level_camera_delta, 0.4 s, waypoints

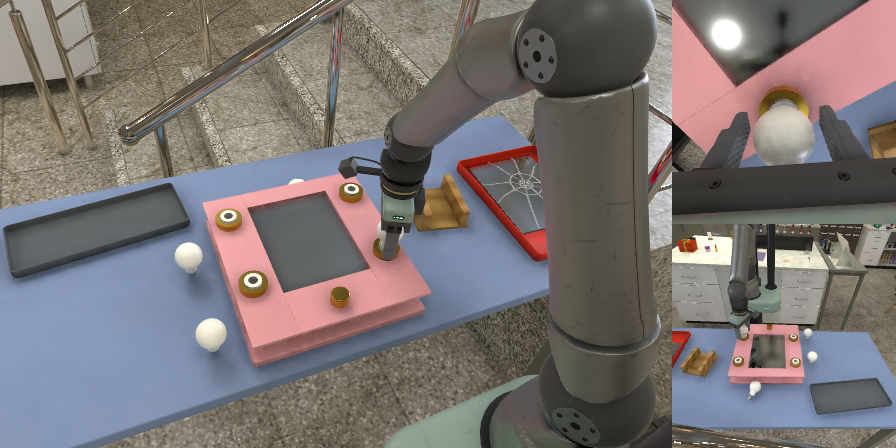R 149 666 631, 1 100 0, 7 0 100, 64. Base. Camera 1626, 6 71 70, 100 -8 0

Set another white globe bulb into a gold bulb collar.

R500493500500501500500 B500500500
